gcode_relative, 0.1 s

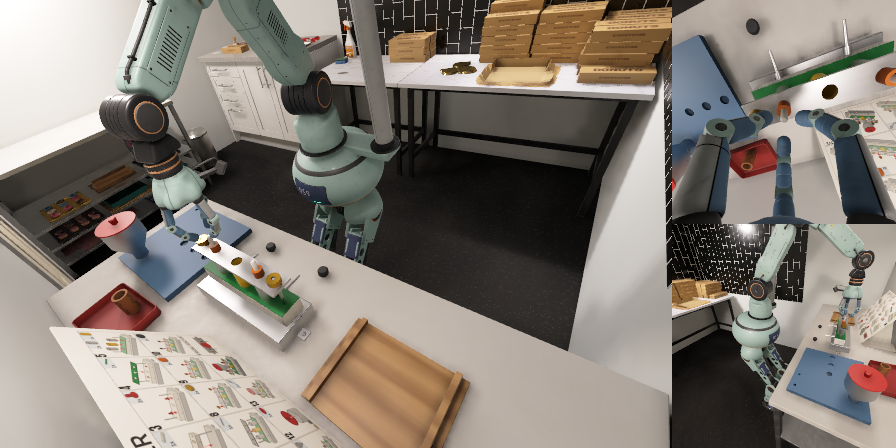R 456 104 1008, 0 0 -100, 73 68 0, 31, tips 0 -24 147, 20 12 147, -20 11 147. Base. Camera 616 687 1397, -52 -56 -65, -62 77 -17

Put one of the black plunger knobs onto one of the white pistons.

G91 G1 X-3.0 Y3.2 Z15.0 A0.0 B-0.1 C0.3 S30.2
